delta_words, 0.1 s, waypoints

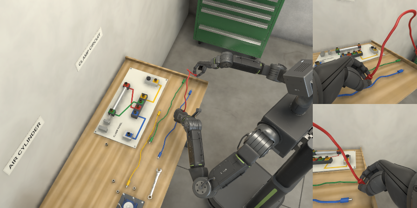R 217 1486 1109, -47 79 -39, -64 0 77, 8, tips 13 28 104, 20 49 105, 5 48 105, -8 35 47, -18 35 43. L 127 1485 849, 28 79 55, 89 0 -45, 8, tips 13 -29 104, 21 -50 105, 5 -49 105, -9 -36 47, -19 -35 43. Base. Camera 1600, -1 85 52, 100 1 0

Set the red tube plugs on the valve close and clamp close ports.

R right 1 ccw 1 tipright 1 close 8t502517493i499492497m500492496r500499501l501499501 L right 0 tipnear 1 close 8t503482493i497509496m500508496r500500500l500500500 B501499502
